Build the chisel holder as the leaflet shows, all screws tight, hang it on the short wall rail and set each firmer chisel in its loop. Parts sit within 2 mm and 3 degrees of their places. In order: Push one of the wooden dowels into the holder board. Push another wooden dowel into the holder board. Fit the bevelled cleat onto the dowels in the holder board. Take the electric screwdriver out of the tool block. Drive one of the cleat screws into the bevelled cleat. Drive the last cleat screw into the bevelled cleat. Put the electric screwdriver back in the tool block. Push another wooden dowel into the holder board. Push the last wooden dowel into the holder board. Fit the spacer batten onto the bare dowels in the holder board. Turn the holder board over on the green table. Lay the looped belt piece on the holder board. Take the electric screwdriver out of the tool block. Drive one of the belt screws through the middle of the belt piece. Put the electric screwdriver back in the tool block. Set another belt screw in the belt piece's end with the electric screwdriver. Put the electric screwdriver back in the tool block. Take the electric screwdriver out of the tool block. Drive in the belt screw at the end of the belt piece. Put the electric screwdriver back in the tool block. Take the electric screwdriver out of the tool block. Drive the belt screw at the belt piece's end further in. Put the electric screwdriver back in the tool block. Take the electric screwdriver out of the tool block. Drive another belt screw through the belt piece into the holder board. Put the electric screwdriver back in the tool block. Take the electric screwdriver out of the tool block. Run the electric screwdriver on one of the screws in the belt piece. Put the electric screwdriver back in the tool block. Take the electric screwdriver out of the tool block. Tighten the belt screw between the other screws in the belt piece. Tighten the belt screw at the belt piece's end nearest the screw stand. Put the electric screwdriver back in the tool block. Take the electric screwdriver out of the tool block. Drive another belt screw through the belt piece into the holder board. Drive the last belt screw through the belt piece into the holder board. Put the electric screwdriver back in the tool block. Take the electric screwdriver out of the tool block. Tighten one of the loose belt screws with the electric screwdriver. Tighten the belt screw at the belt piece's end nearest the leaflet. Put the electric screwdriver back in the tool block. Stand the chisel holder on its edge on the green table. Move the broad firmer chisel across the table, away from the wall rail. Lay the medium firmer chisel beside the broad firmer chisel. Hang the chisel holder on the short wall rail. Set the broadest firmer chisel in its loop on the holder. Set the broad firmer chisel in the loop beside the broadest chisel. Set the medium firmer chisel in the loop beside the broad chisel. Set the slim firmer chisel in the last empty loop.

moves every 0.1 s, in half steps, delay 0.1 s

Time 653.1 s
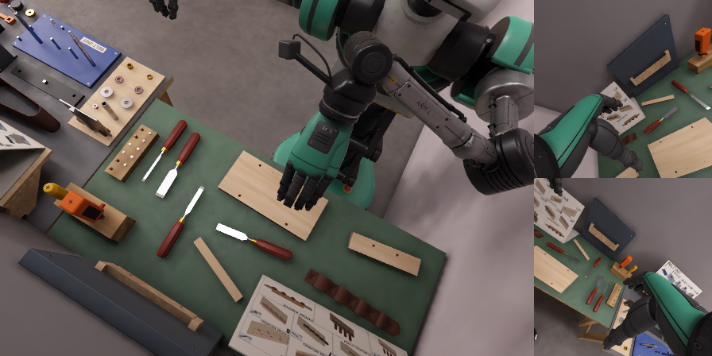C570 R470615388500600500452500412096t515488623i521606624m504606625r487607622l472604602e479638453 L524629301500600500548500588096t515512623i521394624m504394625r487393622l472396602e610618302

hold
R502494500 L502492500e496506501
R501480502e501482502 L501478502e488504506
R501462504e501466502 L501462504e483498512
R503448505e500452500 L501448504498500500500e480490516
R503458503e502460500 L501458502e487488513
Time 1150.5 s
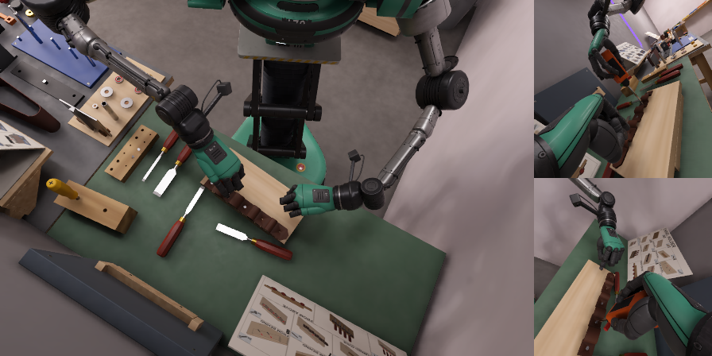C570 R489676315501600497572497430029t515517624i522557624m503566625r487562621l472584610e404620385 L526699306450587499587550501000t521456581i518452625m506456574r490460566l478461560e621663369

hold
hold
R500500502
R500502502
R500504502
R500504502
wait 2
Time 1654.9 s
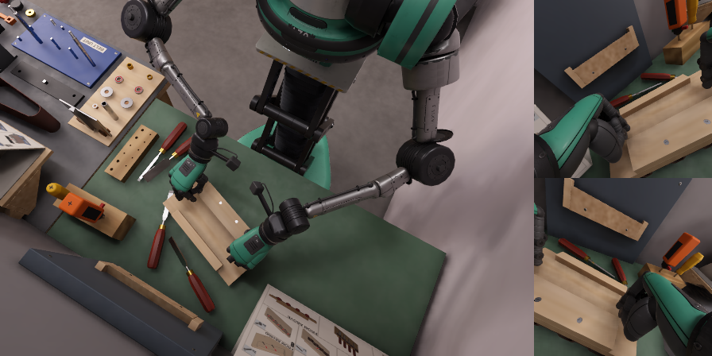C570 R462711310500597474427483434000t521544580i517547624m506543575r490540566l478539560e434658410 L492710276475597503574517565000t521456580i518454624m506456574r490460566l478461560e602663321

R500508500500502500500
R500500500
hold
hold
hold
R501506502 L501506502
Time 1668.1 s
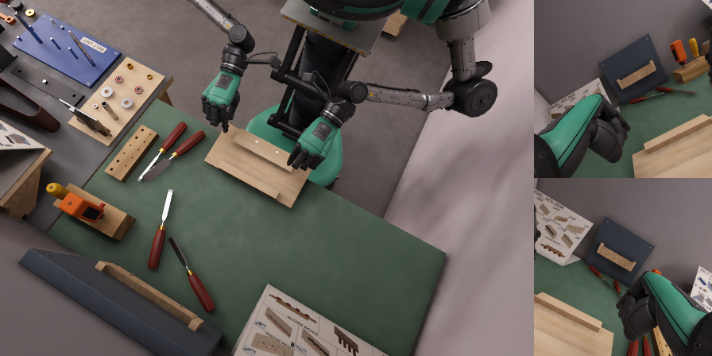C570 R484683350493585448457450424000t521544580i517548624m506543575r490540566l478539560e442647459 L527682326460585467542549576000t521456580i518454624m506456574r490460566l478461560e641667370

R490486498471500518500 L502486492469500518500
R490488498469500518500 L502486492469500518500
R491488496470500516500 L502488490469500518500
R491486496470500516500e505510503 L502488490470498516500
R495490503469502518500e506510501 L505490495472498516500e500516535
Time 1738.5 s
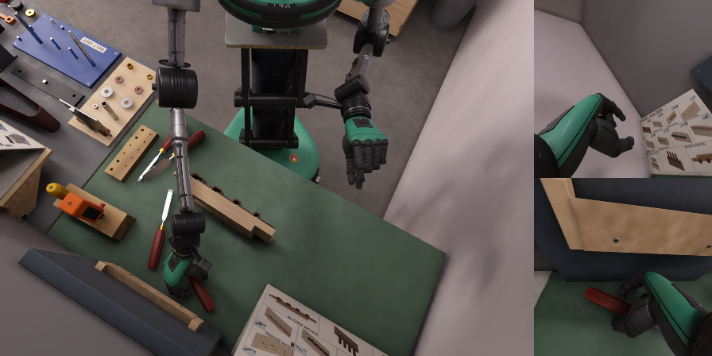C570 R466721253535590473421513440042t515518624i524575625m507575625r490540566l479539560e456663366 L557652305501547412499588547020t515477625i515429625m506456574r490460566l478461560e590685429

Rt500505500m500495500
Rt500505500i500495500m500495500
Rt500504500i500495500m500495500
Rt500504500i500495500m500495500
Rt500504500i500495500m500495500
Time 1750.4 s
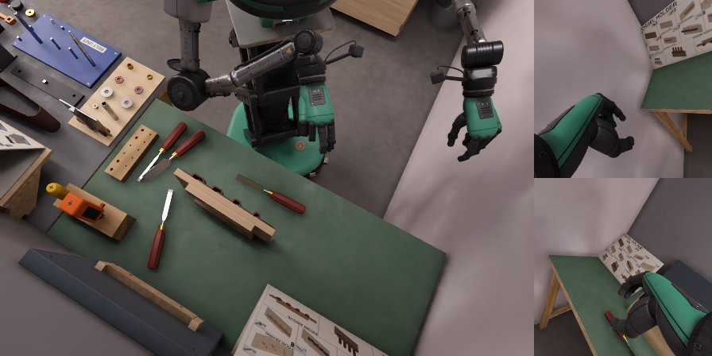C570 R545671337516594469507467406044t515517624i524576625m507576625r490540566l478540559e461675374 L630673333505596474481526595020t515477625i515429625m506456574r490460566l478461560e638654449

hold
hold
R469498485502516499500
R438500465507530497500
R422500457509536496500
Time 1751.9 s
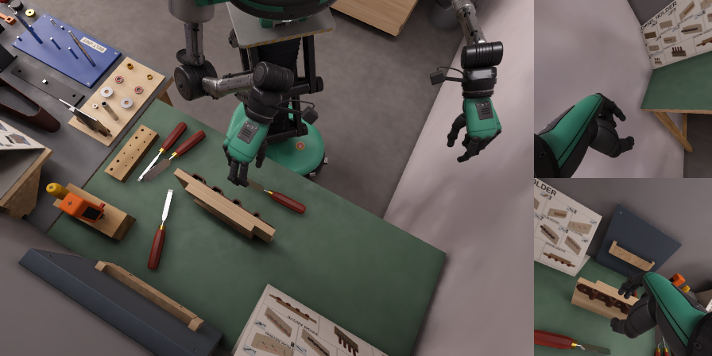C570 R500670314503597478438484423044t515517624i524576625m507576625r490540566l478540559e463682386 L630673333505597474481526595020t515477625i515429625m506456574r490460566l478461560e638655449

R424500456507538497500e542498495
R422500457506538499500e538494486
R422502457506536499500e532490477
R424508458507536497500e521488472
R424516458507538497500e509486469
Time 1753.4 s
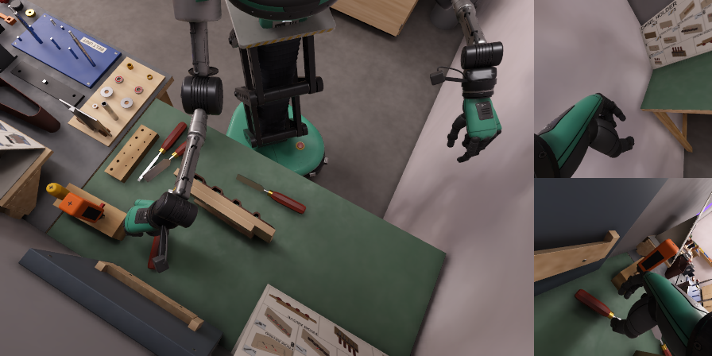C570 R439698283500600500400500509044t515517624i524576625m507576625r490540566l478540559e471670366 L630673333505597474481526595020t515477625i515429625m506456574r490460566l478461560e638655449

R491556494
R499520498
hold
hold
hold
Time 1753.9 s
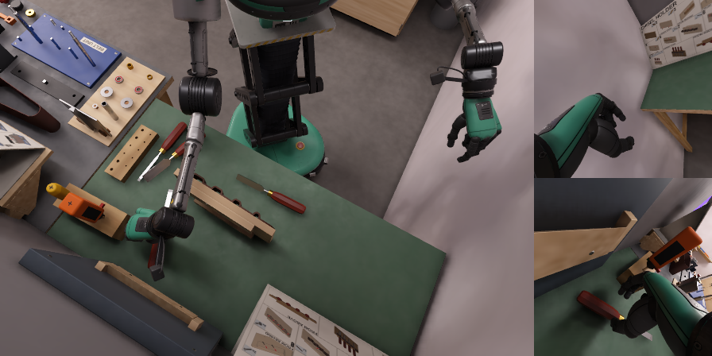C570 R437708282500600500401500513044t515517624i524576625m507576625r490540566l478540559e470669364 L630673333505597474481526595020t515477625i515429625m506456574r490460566l478461560e638655449

R501538496
R501572494
R501572496
R500546498498500500500
R500522500
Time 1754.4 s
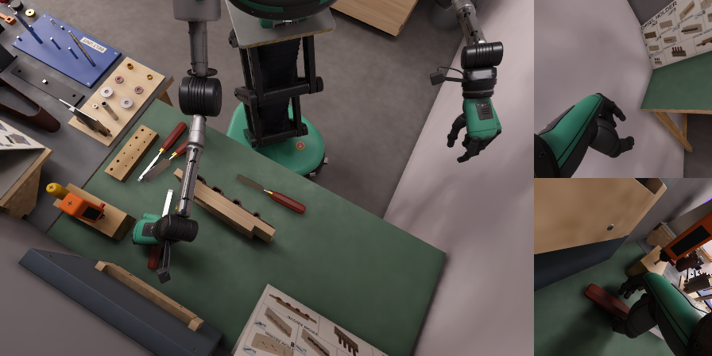C570 R437720281500600500401500512044t515517624i524576625m507576625r490540566l478540559e470668364 L630673333505597474481526595020t515477625i515429625m506456574r490460566l478461560e638655449

hold
hold
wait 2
Rt500505500i500495500m500495500
hold
Rt500505500i500495500m500495500
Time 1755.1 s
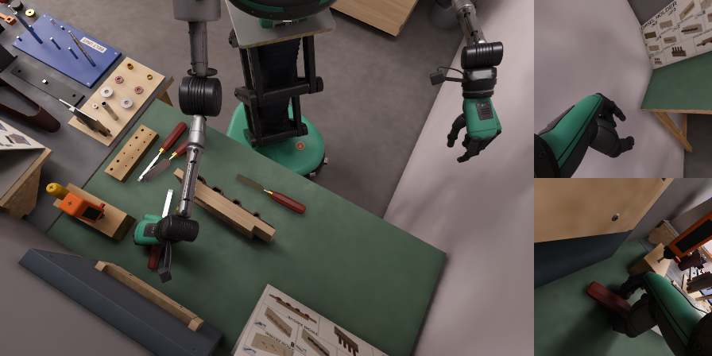C570 R437722281500600500401500512039t515519624i524573625m507574625r490540566l478540559e470668364 L630673333505597474481526595020t515477625i515429625m506456574r490460566l478461560e638655449

Rt500504500i500496500m500495500
Rt500504500i500496500m500495500
Rt500504500i500496500m500495500
Rt500504500i500496500m500495500
Rt500505500i500496500m500495500
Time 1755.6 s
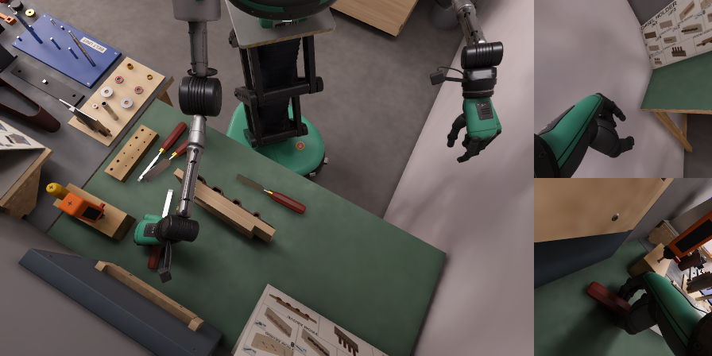C570 R437722281500600500401500512026t515525625i524567625m507566625r490540566l478540559e470668364 L630673333505597474481526595020t515477625i515429625m506456574r490460566l478461560e638655449

Rt500499500i500495500m500499500
Rt500505499i499498500m499497499
Rt501514496i499495498m499493497r500500498l501500499
Rt502524493i498492497m499490496r500500497l501500497
Rt502524492i499491497m500489495
Ri499489497m500488495r500500497l500500498
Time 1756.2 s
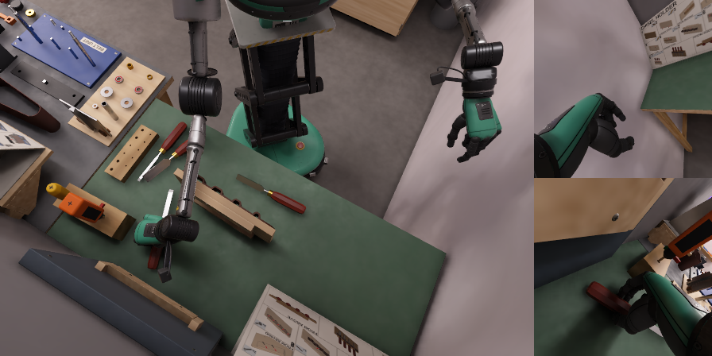C570 R437722281500600500401500512022t515527624i524564625m506564625r490540564l479540558e470668364 L630673333505597474481526595020t515477625i515429625m506456574r490460566l478461560e638655449

Rr500500497l500500498
Rm499488495r500500497l500501498
Rr500500497l501501498
R500494500
R502484500r500501497l500501498
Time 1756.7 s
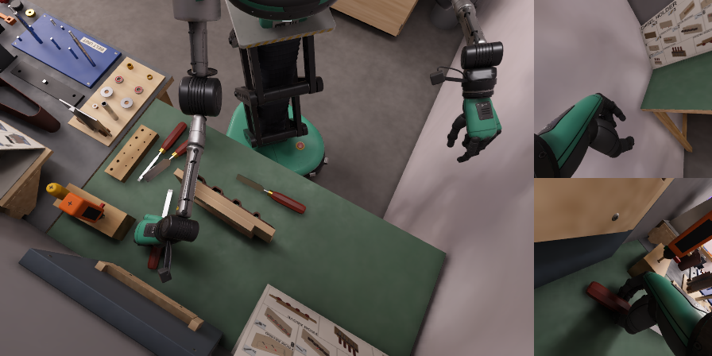C570 R437722281500600500401500512021t515528624i524564625m507564625r490540560l479540554e470668364 L630673333505597474481526595020t515477625i515429625m506456574r490460566l478461560e638655449

R503462505
R506432510
R507430512r499501499l500501498
R504460507
hold
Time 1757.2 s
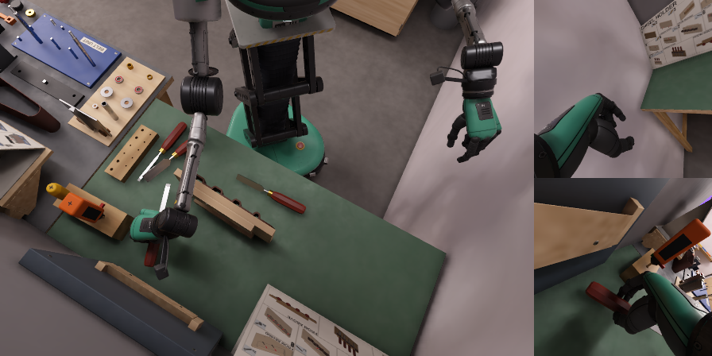C570 R438711283500600499401500512021t515528624i524564625m507564625r490541557l478542552e471670365 L630673333505597474481526595020t515477625i515429625m506456574r490460566l478461560e638654449

R500500500r500501499
hold
hold
hold
R500498500e481500502
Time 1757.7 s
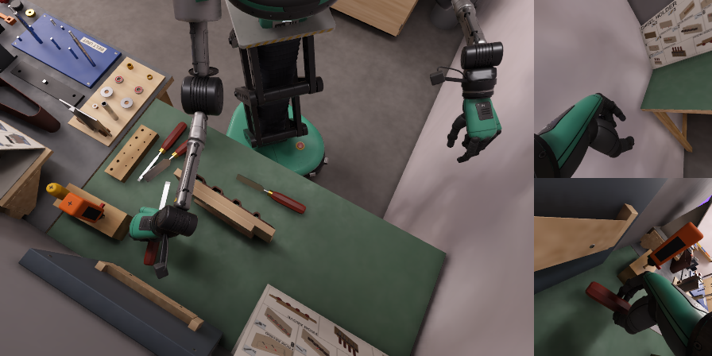C570 R439709283500600500401500512021t515528624i524564625m507564625r490543556l478542550e471670365 L630673333505597474481526595020t515477625i515429625m506456574r490460566l478461560e638655449

Re459500501
Re446496502
Re445492500
Re445488498
Re448486496
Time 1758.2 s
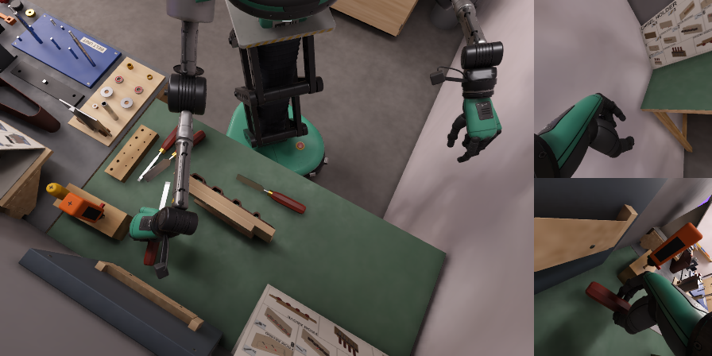C570 R439709283499600500401500512021t515528624i524564625m507564625r490543556l478542550e461669366 L630673333505597474481526595020t515477625i515429625m506456574r490460566l478461560e638654449

Re448482496
Re450476495
Re454474494
Re457472492
Re459470491
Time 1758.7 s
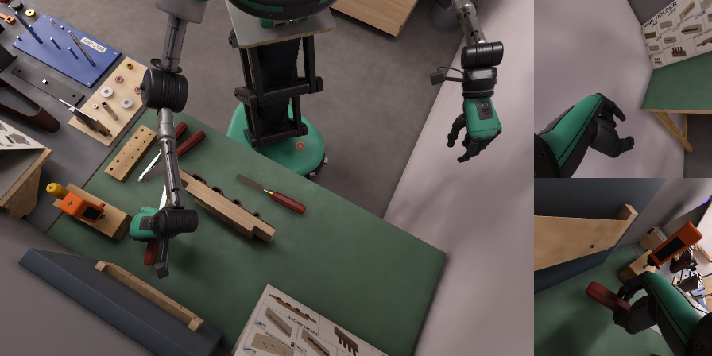C570 R439710283499600500401499512021t515528624i524564625m507564625r490543556l478542550e448664364 L630673333505597474481526595020t515477625i515429625m506456574r490460566l478461560e638654449

Re461466489
Re466464488
Re468462488
Re472462487
Re474462488
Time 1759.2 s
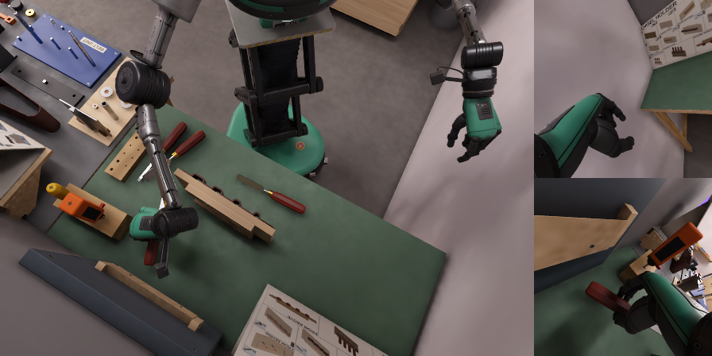C570 R439710283499600500401500512021t515528624i524564625m507564625r490543556l478542550e439655362 L630673333505597474481526595020t515477625i515429625m506456574r490460566l478461560e638654449

Re478462487
Re480460487
Re485460486
Re489460487
Re491460488
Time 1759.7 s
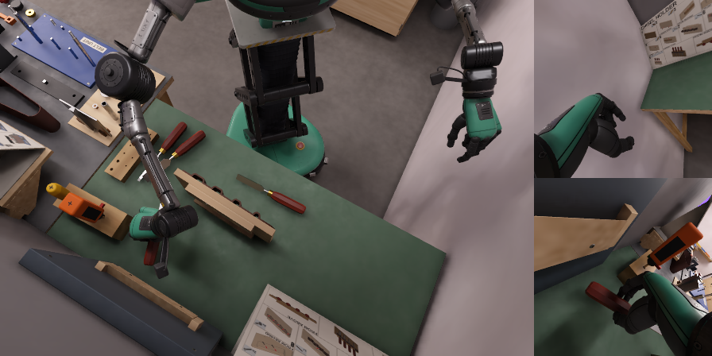C570 R439710283500600500401500512021t515528624i524564625m507564625r490543556l478542550e433645358 L630673333505597474481526595020t515477625i515429625m506456574r490460566l478461560e638655449

Re493460486
Re495462487
Re497462487
Re501464488
R500494500e501464488
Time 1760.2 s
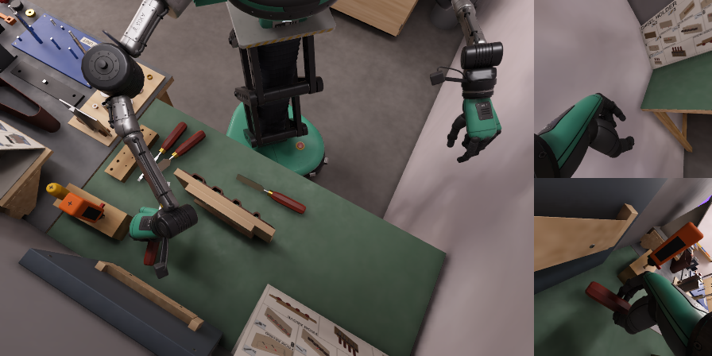C570 R439710283500600500401500512021t515528624i524564625m507564625r490543556l478542550e432635355 L630673333505597474481526595020t515477625i515429625m506456574r490460566l478461560e638655449

R500462502e491456494
R497422503t502522493i498488496e477452503
R498394501e473452508
R499394504500498500500
R505394505500492500500
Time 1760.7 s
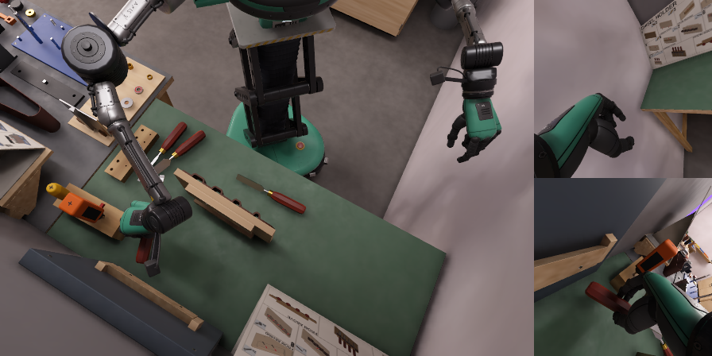C570 R438694283500600499401500512021t515528624i524564625m507564625r490543556l478542550e428624354 L630673333505597474481526595020t515477625i515429625m506456574r490460566l478461560e638655449

R512398509502486500500
R532408522502478500500
R553424537500472500500
R570452551500468500500
R583480560502464500500e487490511
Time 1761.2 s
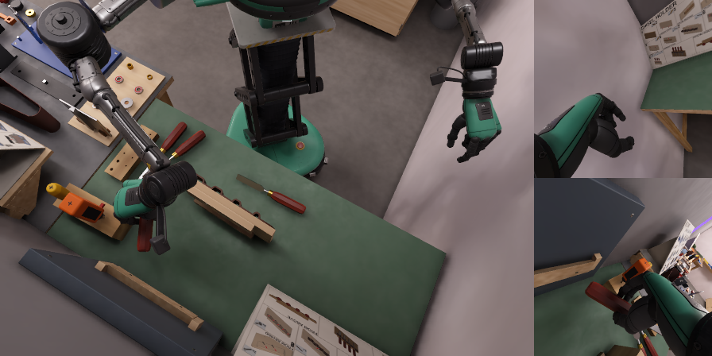C570 R446670289500600499400500494021t515528624i524564625m507564625r490543556l478542550e422617359 L630673333505597474481526595020t515477625i515429625m506456574r490460566l478461560e638654449

R590496564502464500500e492492506
R592500564500464498500
R592502564500464498500
R589502566502464500500
R589504566502466500500
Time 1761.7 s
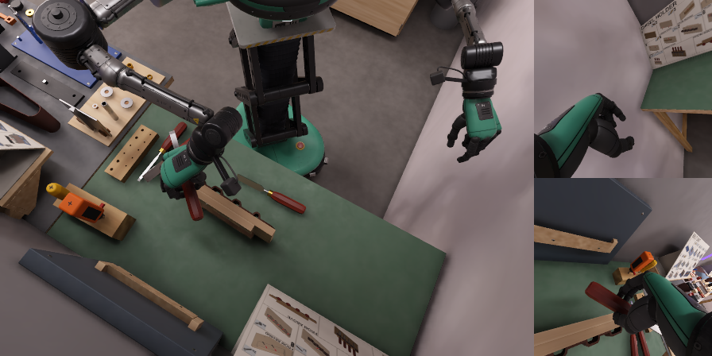C570 R469669306500600499407499462021t515528624i524564625m507564625r490543556l478542550e420616360 L630673333505597474481526595020t515477625i515429625m506456574r490460566l478461560e638654449

R589506566502466499500e528502478
R589504566502464499500e528492476
R589500566500464498500e540474470
R589502566500464498500e551462467
R586504563502466500500e560468464
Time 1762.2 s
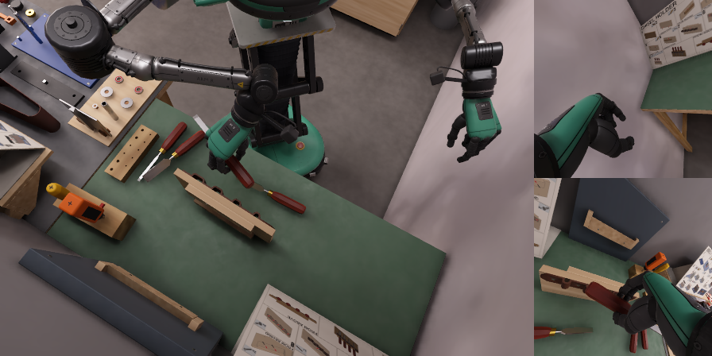C570 R493670323500600499424499435021t515528624i524564625m507564625r490543556l478542550e428614354 L630673333505597474481526595020t515477625i515429625m506456574r490460566l478461560e638655449

R579522557502468500500e561494467
R572546552502470499500e558516470
R555574537500474498500e551528477
R536594523500482498500
R524602512500486498500
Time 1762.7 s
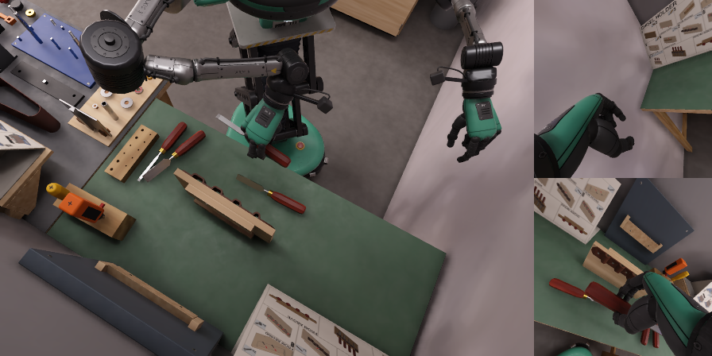C570 R511682335500600500444499417021t515528624i524564625m507564625r490543556l478542550e443613346 L630673333505597474481526595020t515477625i515429625m506456574r490460566l478461560e638655449

R517604508500488500500
R511598505500492500500e528542496
R506588499499496498500e523536499
R501580496499498498500e516534502
R497576495e512536503
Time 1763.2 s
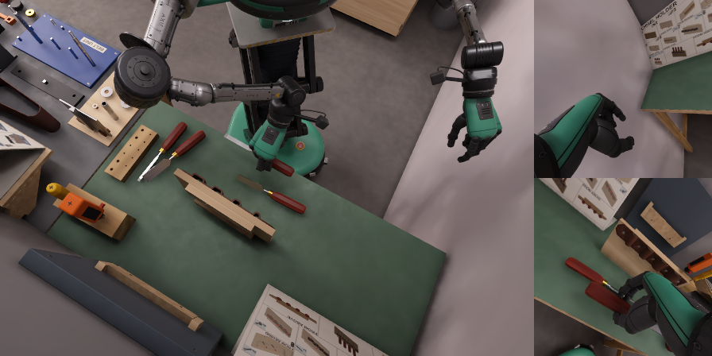C570 R515707337500600500450500413021t515528624i524564625m507564625r490543556l478542550e450625344 L630673333505597474481526595020t515477625i515429625m506456574r490460566l478461560e638654449

R497562495e512530503
R499546498
R500526500
R500512500
R500508502
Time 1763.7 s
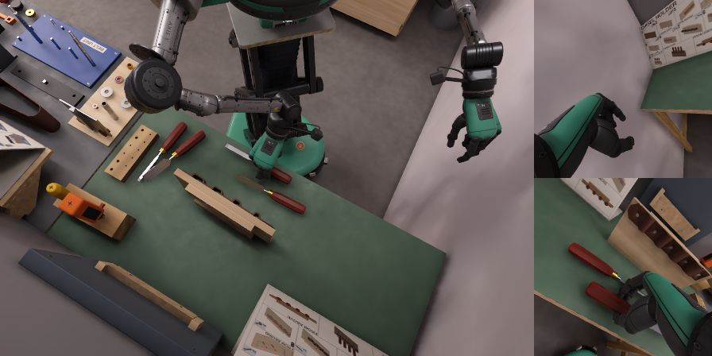C570 R514720336500600500450500413021t515528624i524564625m507564625r490543556l478542550e453632344 L630673333505597474481526595020t515477625i515429625m506456574r490460566l478461560e638655449

R500508500
hold
hold
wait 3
Rt501514497i498493498m500493498
Rt500502500i500499500m500499500
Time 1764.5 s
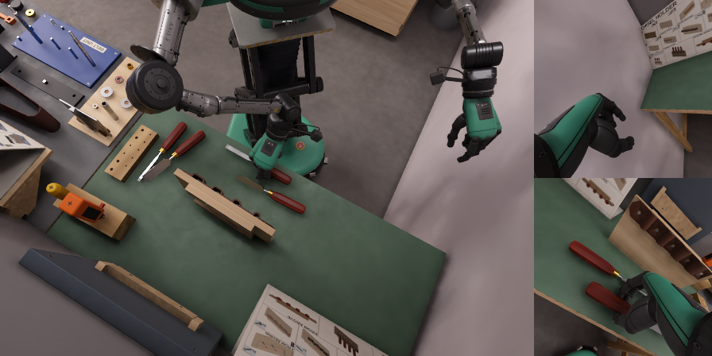C570 R514722336500600500450500413021t515528624i524564625m507564625r490543556l478542550e454633344 L630673333505597474481526595020t515477625i515429625m506456574r490460566l478461560e638655449

Rt500499500i500501500m500501500
Ri500502500m500502500
Rt500499500i500502500m500502500
Rt500498500i500503500m500502500
Rt500493500i500507500m500507500r500499502l500498502
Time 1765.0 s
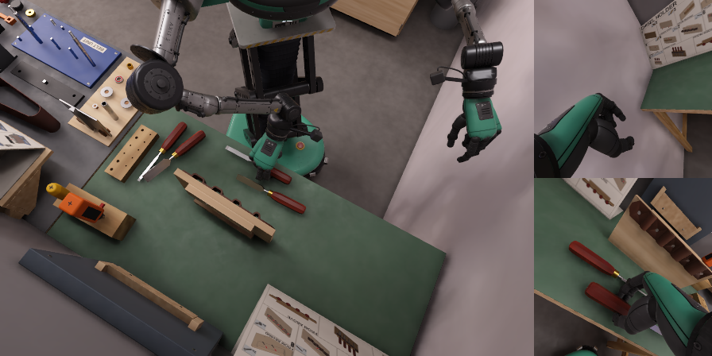C570 R514721336500600500450500413026t515525625i524566625m507567626r490543556l478542550e454633344 L630673333505597474481526595020t515477625i515429625m506456574r490460566l478461560e638655449

Rt500493500i500508500m500508500r500499504l500499503
Rr500497505l501498506
Rt500498500r500499506l500499503
Rl501498503
Rr500501503l501499503
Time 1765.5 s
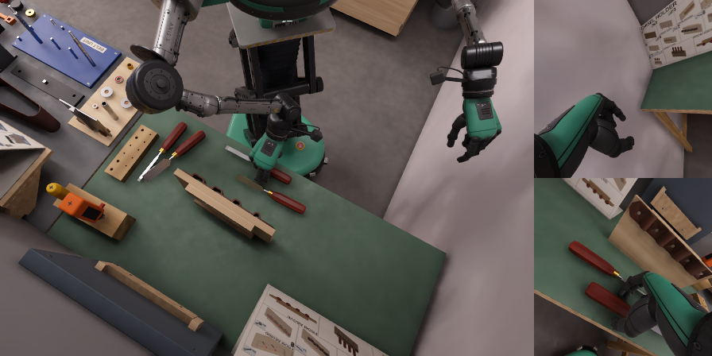C570 R514721336500600500450500413042t515518625i524575626m507575626r490540562l478540556e454633344 L630673333505597474481526595020t515477625i515429625m506456574r490460566l478461560e638655449

Rr500500502
Rr500500502l500500502
hold
Rl500500501
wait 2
R500480502
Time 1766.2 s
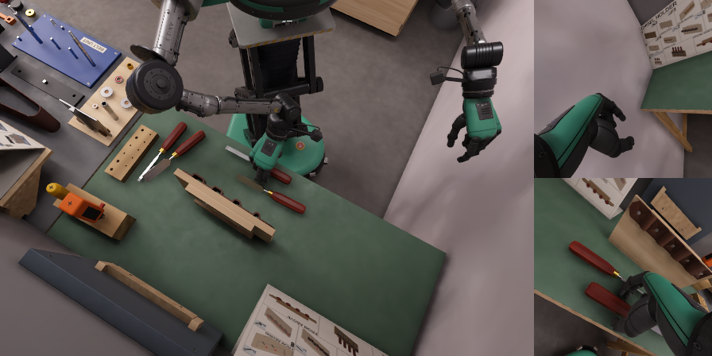C570 R514721336500600500450500413042t515518625i524575626m507575626r490540566l479539559e454633344 L630673333505597474481526595020t515477625i515429625m506456574r490460566l478461560e638655449

R497460503500498500500
R488444507497494503500
R478438517493488504500e473462500
R464428531487480505500e462454504
R452420540484474507500e450454511
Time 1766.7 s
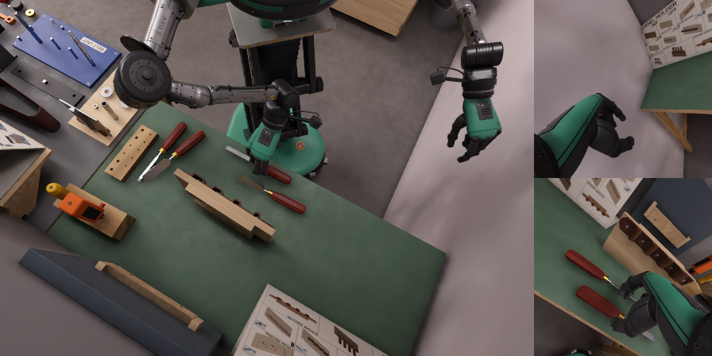C570 R511709338499600496456496410042t515518625i524575626m507575626r490540566l479539559e450628344 L630673333505597474481526595020t515477625i515429625m506456574r490460566l478461560e638655449

R448418546484472509500e445454514
R461438534488478507500
R482470514493490503500
hold
hold
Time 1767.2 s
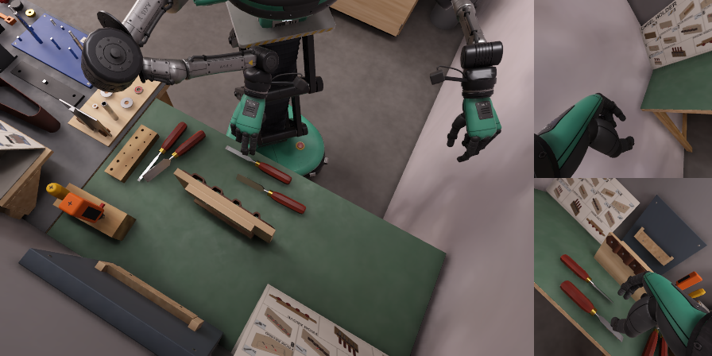C570 R502694346496599485472484405042t515518625i524575626m507575626r490540566l479539559e439618347 L630673333505597474481526595020t515477625i515429625m506456574r490460566l478461560e638654449

hold
hold
B501501495
B502503485
B504506472
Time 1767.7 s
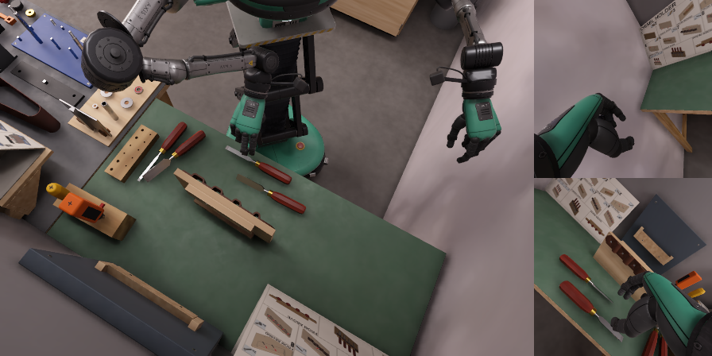C570 R502695346496599485471485406042t515518625i524575626m507575626r490540566l479539559e439618348 L629673332505596474482526595020t515477625i515429625m506456574r490460566l478461560e638654449

B505508461
B507510450
B508512441
B510514433
R500500500 B510515427
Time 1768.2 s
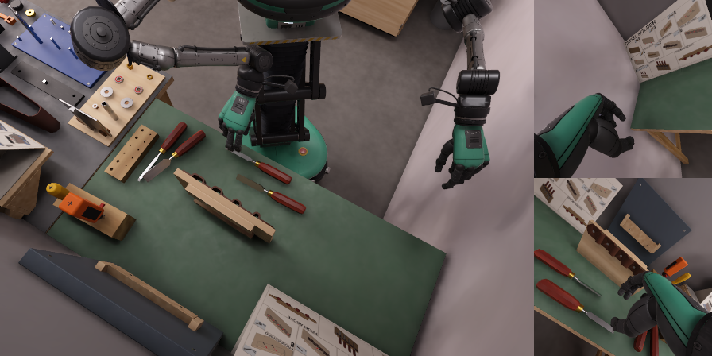C570 R493695348494599486455485412042t515518625i524575626m507575626r490540566l479539559e432618359 L616673313500597474499526597020t515477625i515429625m506456574r490460566l478461560e644654429

B511516422
B512516420
B512517418
B511516419
B511516421
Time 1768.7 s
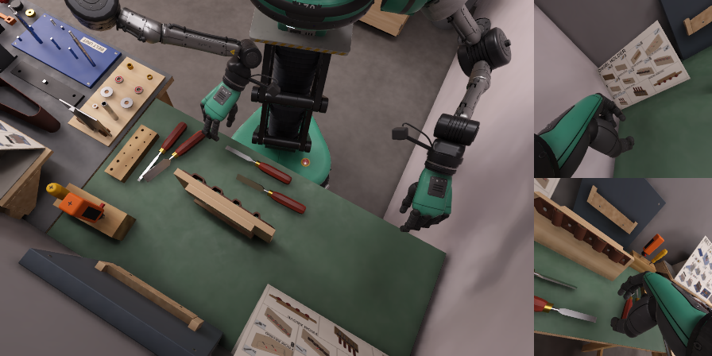C570 R479695356490599489432485428042t515518625i524575626m507575626r490540566l479539559e424618384 L587673287493597475526526593020t515477625i515429625m506456574r490460566l478461560e647654391

B511515426
B510514432
B509512440
B507511449
B505509459
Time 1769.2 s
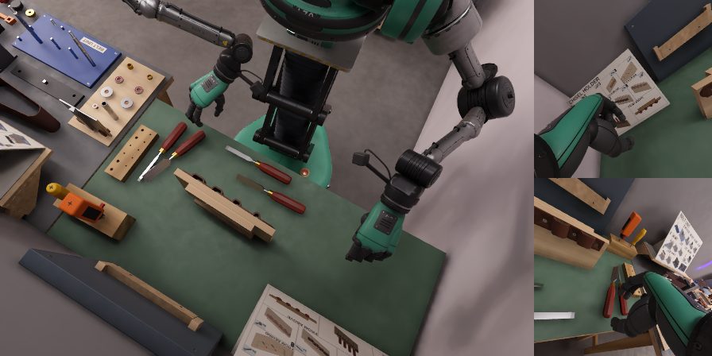C570 R469695365487599491417485447042t515518625i524575626m507575626r490540566l479539559e423618407 L557673272487597477548526584020t515477625i515429625m506456574r490460566l478461560e640654357

B504506470
B503504482
hold
hold
hold
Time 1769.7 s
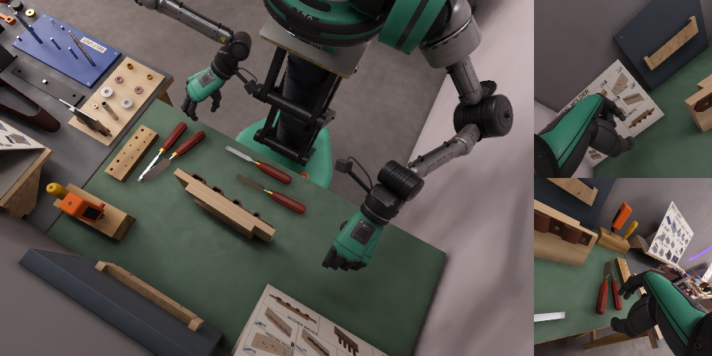C570 R467695369487599492413485453042t515518625i524575626m507575626r490540566l479539559e424618415 L547673269485597479554526580020t515477625i515429625m506456574r490460566l478461560e636654345

hold
Lt508497500i500493500m500500502r500500501
Lt533482496i500477499m499498519r500500511l500501502
Lt549461482i504452489m498464548r498485540l499498521
Lt542445466i508445479m498411538r493439551l490471542
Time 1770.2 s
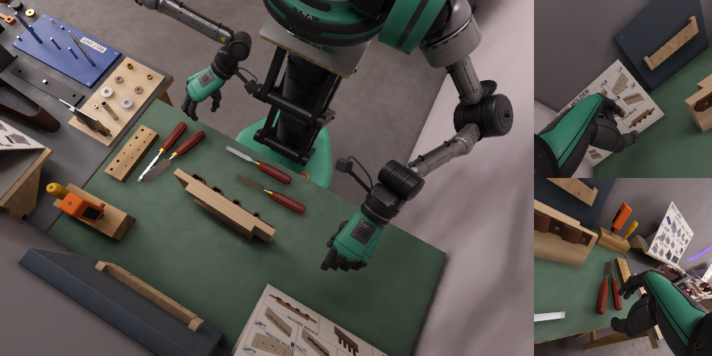C570 R467695369487599492413485453042t515518625i524575626m507575626r490540566l479539559e424618415 L547673269485597478554526580018t538467624i515412625m505456588r490461574l478461562e636654345

Lt512440457i509459479m499396502r493405524l483432532
Lt488455466i507480486m500430477r495414488l483422501
Lt489479483i504493493l488450483
Lt492494497i500503503m500497497r500486488l498482486
Lt498509507i493528520m499524516r500511509l500499499
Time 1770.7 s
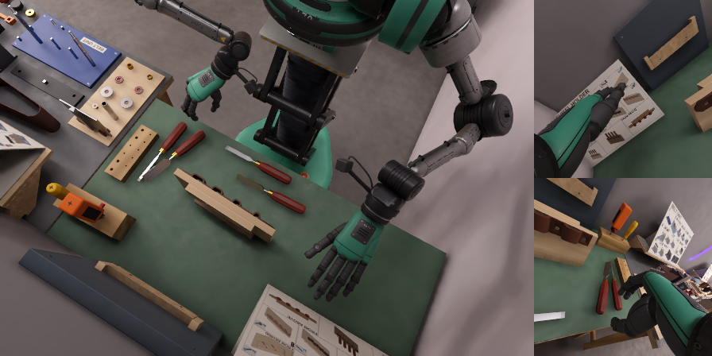C570 R467695369487599492413485453042t515518625i524575626m507575626r490540566l479539559e424618415 L547673269485597478554526580029t560398575i526361602m504348603r482358600l460381589e636654345

Lt492524513i491561526m500577518r503556522l504528515
Lt482537510i494578516m502600480r506593496l512567507
Lt470544499i498560502m503574452r507582455l516574476
Lt473535493i501532496l511547459
Li501510497m501504482l507513469
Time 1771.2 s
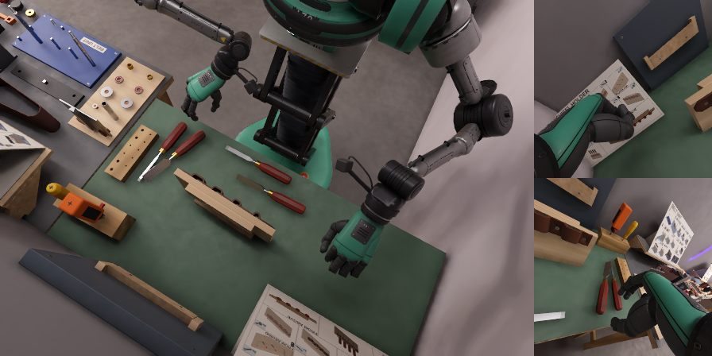C570 R467695369487599492413485453042t515518625i524575626m507575626r490540566l479539559e424618415 L547673269485597478554526580000t534442586i517446626m506455584r490458583l473457582e636654345

Lt494507497i500502500r500502492l503501487
Rm499500499 Lt497501498i500503499r500500495l501500495
Rt508504500i500507500m499502500
Rt535521496i501523499m500515502r500498509l500500502 Lt498501499
Rt551543482i502548487m500544499r498512539l499502520
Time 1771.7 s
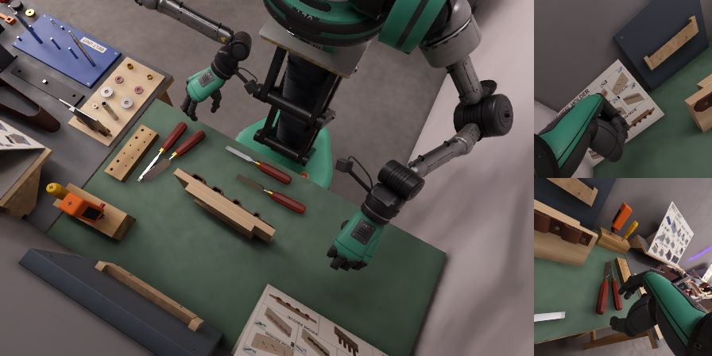C570 R467695369487599492413485453043t521520625i524580626m506577626r490540566l479539559e424618415 L547673269485597478554526580000t522455581i517452624m506456575r490460566l478461560e636654345

Rt542559465i502554476m499562486r493558552l491530543
Rt508564456i501539476m498556476r493601521l482572530
Rt488546465i500519485m498527484l483575505
Rt490520484i500507493m499508493l489547486
Rt494504498i498497504m500497502l497514491
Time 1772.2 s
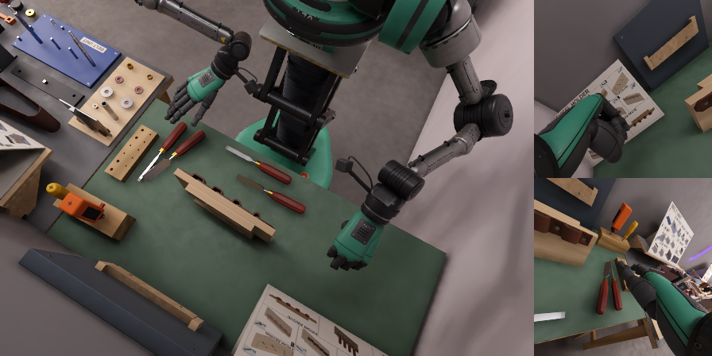C570 R467695369487599492413485453029t562600576i526641600m505647608r483636606l461611595e424618415 L547673269485597478554526580000t521456580i517452624m506456575r490460566l478461560e636654345

Rt498490509i492472522m499474514r501487508l499499500
Rt490476514i491439529m499423510r503446517l503475512
Rt480463510i494423519m501408477r506410490l513435503
Rt468456497i498443504m503433452r506424456l516430475
Rt475466494m502475463r508461453l510453460
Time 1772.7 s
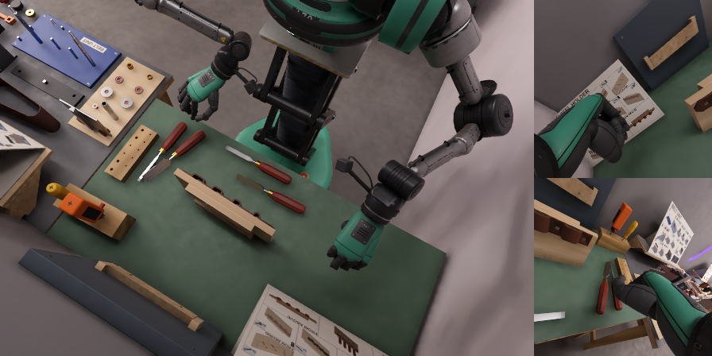C570 R467695369487599492413485453000t543572589i517567629m505555604r484559609l470567601e424618415 L547673269485597478554526580000t521456580i517452624m506456575r490460566l478461560e636654345

Rt486481494r502492472l506487468
Rt494495497i500496499m500499494l503499489
Rt497498498r500500495l502500495 L500500502
R502494484493492503500i500496499l501500497 L480506524497500505500
R507486461486482507500 L451516554491502514500
